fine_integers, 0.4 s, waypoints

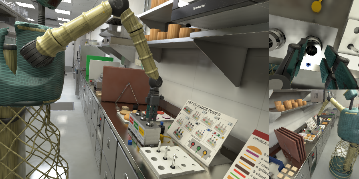R 751 -342 172, 0 0 -100, -3 -100 0, 38. Base. Camera 295 -1322 544, 31 93 -19, 95 -29 11
75113,-34194,17222,-31377,483,-49,3801,0,0,0

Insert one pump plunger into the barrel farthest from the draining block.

75066,-41768,18016,-31367,489,-72,3502,1,0,0
